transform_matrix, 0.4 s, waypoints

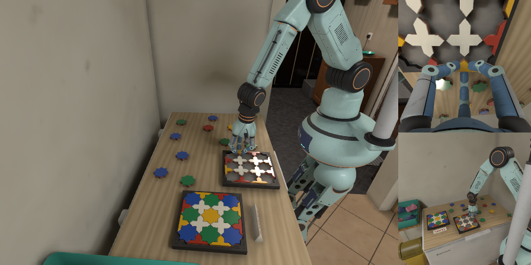R 414 163 49, 8 -7 -99, 87 -48 10, 15, tips 0 -18 146, 13 8 146, -12 6 147. Base. Camera 517 914 591, 7 -85 -52, -100 -8 -1
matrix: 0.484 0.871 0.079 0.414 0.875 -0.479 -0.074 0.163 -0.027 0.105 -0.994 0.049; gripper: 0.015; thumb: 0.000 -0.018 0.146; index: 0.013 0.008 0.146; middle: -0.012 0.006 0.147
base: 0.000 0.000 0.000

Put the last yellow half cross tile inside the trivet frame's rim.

matrix: 0.484 0.871 0.078 0.413 0.874 -0.479 -0.074 0.163 -0.027 0.104 -0.994 0.046; gripper: 0.000; thumb: 0.000 -0.015 0.145; index: 0.010 0.006 0.145; middle: -0.009 0.005 0.146
